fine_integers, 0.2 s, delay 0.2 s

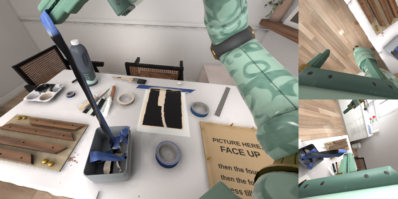R 423 -23 1244, 35 76 -55, 40 41 82, 1. L 386 432 1091, 0 0 -100, 0 -100 0, 110. Base. Head -29 44. Camera 184 -39 1271, 63 -35 -69, -48 -88 0
42343,-2282,124427,8236,25371,14274,144,38567,43242,109069,-31405,3,-9,11000,0,0,0,-4984,7640

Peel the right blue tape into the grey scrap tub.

42342,-2309,124432,8241,25361,14287,3,38571,43238,109068,-31404,4,-9,11000,-2,-3,-3,-4986,7639
